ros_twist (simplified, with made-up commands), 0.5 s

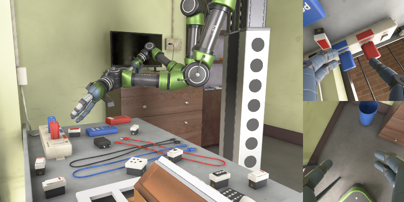R 443 -448 903, 41 -26 -87, -62 -79 -6, 82, tips 0 -50 145, 12 49 146, -12 49 146. L 661 277 816, 64 35 -69, -8 92 39, 59, tips 0 39 145, 12 -38 146, -12 -38 147. Base. Camera 481 1159 1003, -11 -98 -16, -99 11 0

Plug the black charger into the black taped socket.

right_twist: {linear: {x: 0.000, y: 0.000, z: 0.000}, angular: {x: 0.00, y: 0.00, z: 0.00}}
right_gripper: {position: 0.082}
right_thumb: {thumb_x: 0.000, thumb_y: 0.000, thumb_z: 0.000}
right_index: {index_x: 0.000, index_y: 0.000, index_z: 0.000}
right_middle: {middle_x: 0.000, middle_y: 0.000, middle_z: 0.000}
left_twist: {linear: {x: -0.069, y: 0.034, z: 0.009}, angular: {x: 0.30, y: 1.06, z: -0.60}}
left_gripper: {position: 0.059}
left_thumb: {thumb_x: 0.000, thumb_y: 0.000, thumb_z: 0.000}
left_index: {index_x: 0.000, index_y: 0.000, index_z: 0.000}
left_middle: {middle_x: 0.000, middle_y: 0.000, middle_z: 0.000}
cmd_vel: {linear: {x: 0.000, y: 0.000}, angular: {z: 0.000}}
